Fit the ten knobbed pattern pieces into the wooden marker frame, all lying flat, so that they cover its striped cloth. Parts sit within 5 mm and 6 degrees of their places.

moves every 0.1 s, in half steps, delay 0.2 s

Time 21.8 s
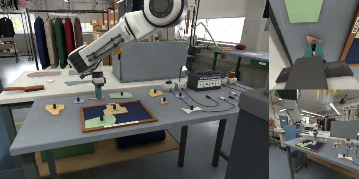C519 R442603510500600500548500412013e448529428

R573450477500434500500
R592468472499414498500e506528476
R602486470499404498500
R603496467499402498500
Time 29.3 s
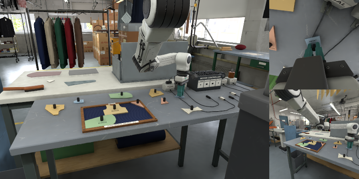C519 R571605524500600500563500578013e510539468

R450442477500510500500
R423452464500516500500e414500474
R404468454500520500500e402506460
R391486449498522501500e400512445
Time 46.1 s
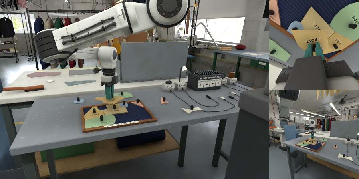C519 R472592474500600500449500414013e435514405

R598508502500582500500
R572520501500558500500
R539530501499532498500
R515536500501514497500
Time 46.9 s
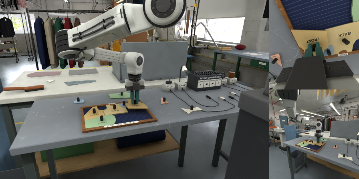C519 R499599475501600500404501473013e440517422

hold
hold
R500502500
R500506500
R500510500
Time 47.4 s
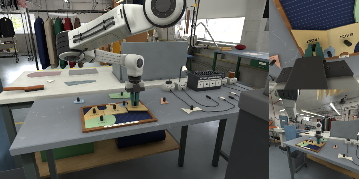C519 R499601475500600500404500473013e440518422

R500510500
R500510500
R500508500
hold
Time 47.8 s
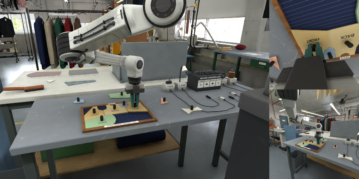C519 R499603475500600500404500473013e441519422

hold
R500500500501500502514
hold
R502500499500502500500
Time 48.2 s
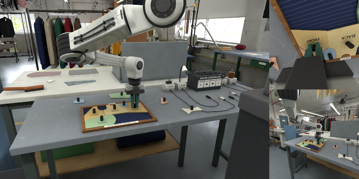C519 R499604475500600500404500473013e441519422

hold
R500498500
hold
hold
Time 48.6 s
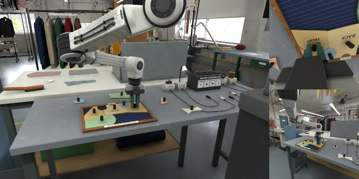C519 R499604475500600500404500474027e441519422

R500500500
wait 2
R500488500500500500511
R502476499
R502464499
R505460502
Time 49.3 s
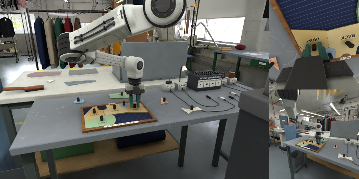C519 R499603475500600500404500474027e441519422

R520464513
R542476524
R565490539
R580498550
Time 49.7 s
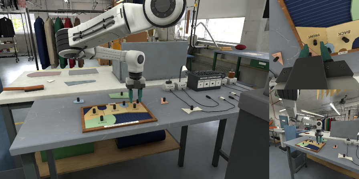C519 R502595477500600500404500474038e441515427

R591500554
R593500555
R594502557
R591506556
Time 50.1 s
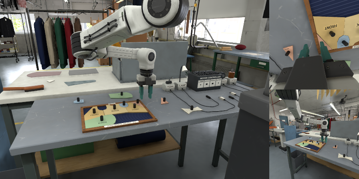C519 R519594487500600500404500474038e453520445

R585512550
R574514544e567508555
R551514531
R526510517
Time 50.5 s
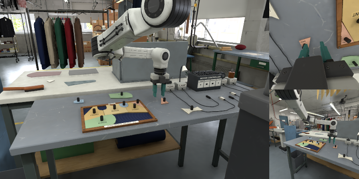C519 R535596498500600500404500473038e465522456

R511504506
hold
hold
hold
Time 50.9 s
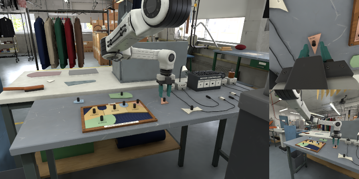C519 R543598502500600500404500474038e473523462

R498510501
R498522501
R500528500
R501528497500500500462
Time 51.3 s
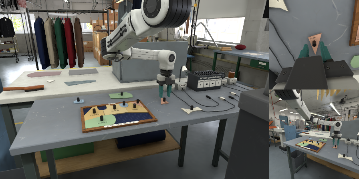C519 R542600502500600500404500474038e473524461

R499520498
R498512501
hold
R502502499
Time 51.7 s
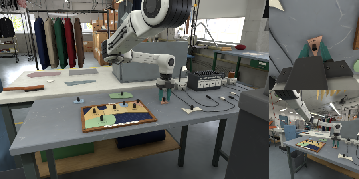C519 R542604502500600500404500473034e474527461

hold
hold
hold
hold
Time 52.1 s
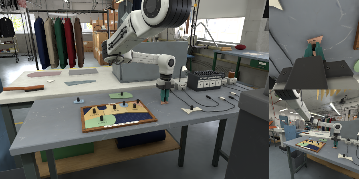C519 R542605502500600500404500473013e474527460

hold
R497484499500498500500
R492466497500494500500
R471448492500478500500
R446442483500456500500
R416450473500432500500e428486445
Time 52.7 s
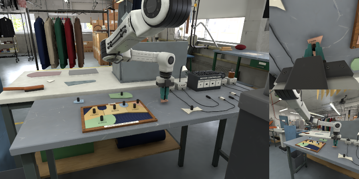C519 R540599501500600500406500467013e470525459

R394468467498414501500
R382486463498404501500
R381496461498400501500
R381500461500400500500
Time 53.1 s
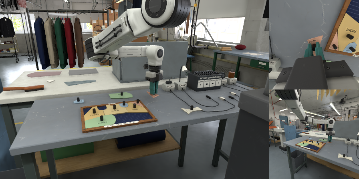C519 R522592496500600500433500426013e459523449

R379500462500402500500
R379498462500402500500e460510395
R379498462498400501500e471510400
R379500462498400501500
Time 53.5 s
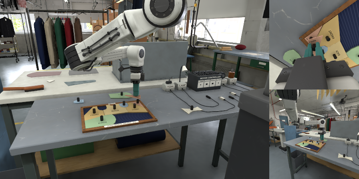C519 R494591487500600500508500400013e445528420

R381500461498402501500
R379500462499402503500
R379502462501402502500
R379510462500402500500
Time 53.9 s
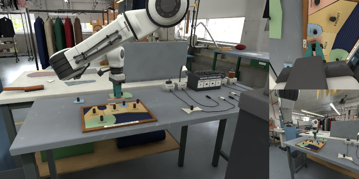C519 R472591480500600500566500425013e442531405

R382518463500402500500e508516445
R392530466500410500500
R404536470500422500500
R435534478500446500500
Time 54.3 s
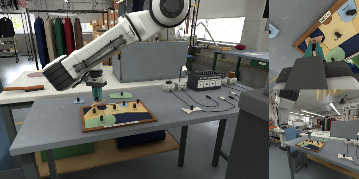C519 R444595471501600500600499494013e444536388

R465526488499470503500
R488514496499488503500
hold
R501498502
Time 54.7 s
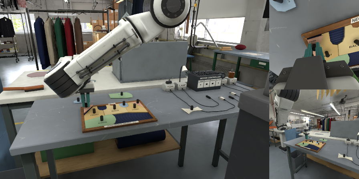C519 R435601467500600500598500521013e446539386

hold
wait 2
R500502500
R501506502
R503510501
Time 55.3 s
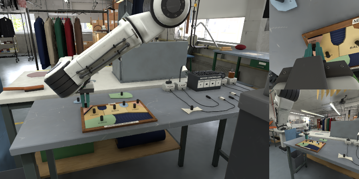C519 R434601468500600500598500521013e446539386

R502510499
R500508500
R500506500
R500504500
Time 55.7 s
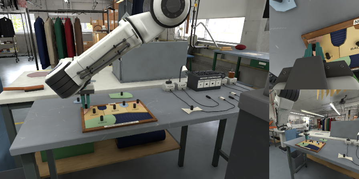C519 R435603468500600500598500521013e447540386

hold
hold
hold
R500500500500500500514
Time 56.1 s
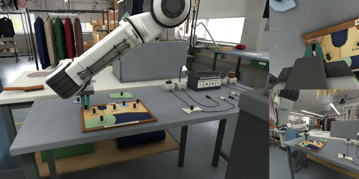C519 R434604468500600500598500521013e447540386

hold
hold
hold
hold
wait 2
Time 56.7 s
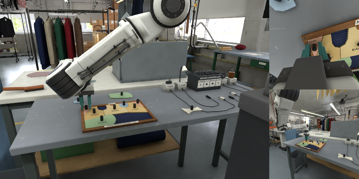C519 R434604468500600500598500521027e447540386

hold
R502488499500500500511
R500476500
R494464507
R488458518
R471466542e478468543
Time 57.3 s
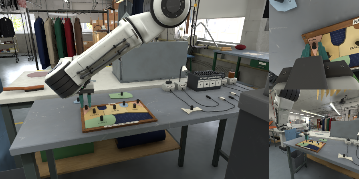C519 R434601468500600500598500521027e447540386

R457478565
R445494582
R441504588
R442512586
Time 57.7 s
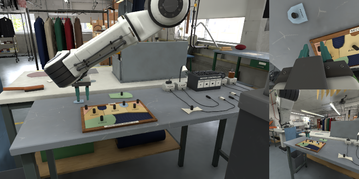C519 R427595478500600499598500521038e443534395

R449514577
R464514551
R481510527
R491506510
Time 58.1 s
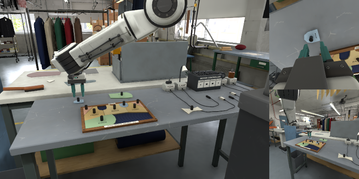C519 R416597495501600499598499521038e443528416

hold
hold
hold
hold
R500510500
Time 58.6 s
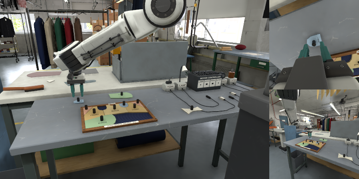C519 R414598497500600499598500521038e444527421

R500520500
R500528500
R500526500500500500462
R500520500
